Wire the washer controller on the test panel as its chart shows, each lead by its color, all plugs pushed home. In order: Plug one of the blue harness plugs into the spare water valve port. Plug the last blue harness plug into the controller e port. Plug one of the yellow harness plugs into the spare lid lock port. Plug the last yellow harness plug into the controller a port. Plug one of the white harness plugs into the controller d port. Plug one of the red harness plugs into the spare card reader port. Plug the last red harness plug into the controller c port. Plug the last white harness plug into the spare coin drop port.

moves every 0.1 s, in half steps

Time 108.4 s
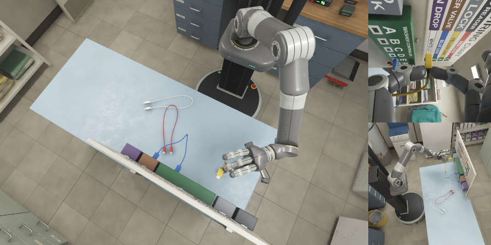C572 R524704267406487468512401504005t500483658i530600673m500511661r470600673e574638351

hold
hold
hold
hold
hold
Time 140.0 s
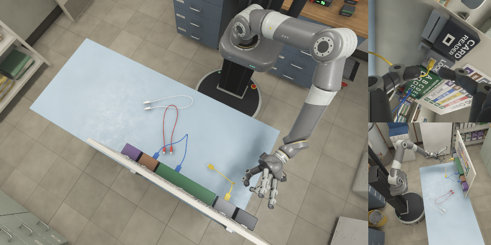C572 R552734250426515434522413456029t500473658i530624657m500525660r470624657e611649359

R508508510527476507500
R508510510529476508500
R506508509527476507500
R504508511527474507500
R502510511527474507500
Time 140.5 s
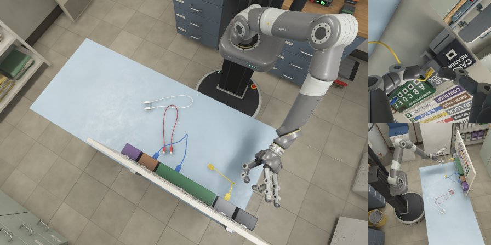C572 R554737253441528424542430442029t500473658i530624657m500525660r470624657e606638363

R502512511527476507500
R502512511527476507500
R500510512529476508500
R495512513529476508500
R496512511527476507500
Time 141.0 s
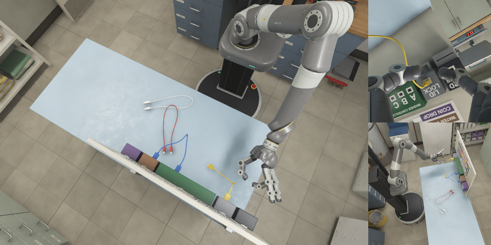C572 R555741256456545422561451438029t500473658i530624657m500525660r470624657e597630366

R494514511527476507500
R494512511527476507500
R491514513529476508500
R490514512529476508500
R488516512527476507500
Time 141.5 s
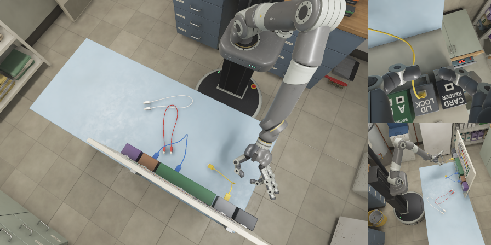C572 R553745260469562428578473444029t500473658i530624657m500525660r470624657e589624368

R487516514527476507500
R485518513529476508500
R485518513529476508500
R483516513527476507500
R483516515527476507500
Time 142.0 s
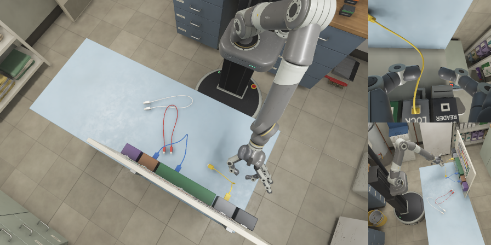C572 R549751264479577440591493459029t500473658i530624657m500525660r470624657e582623368

R481520515529476508500
R481522513529476508500
R479522514527476507500
R477520516527476507500
R475522516529478508500
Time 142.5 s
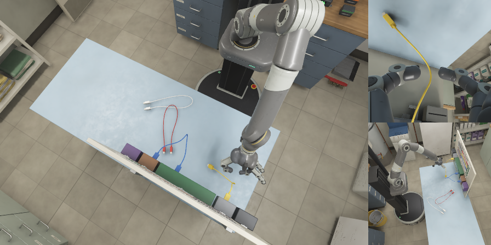C572 R543757269484590458598509482029t500473658i530624657m500525660r470624657e575624365

R475524516529478508500
R473524515527476509500
R470524517527476509500
R470526519529478508500
R470528519529478508500e493532470
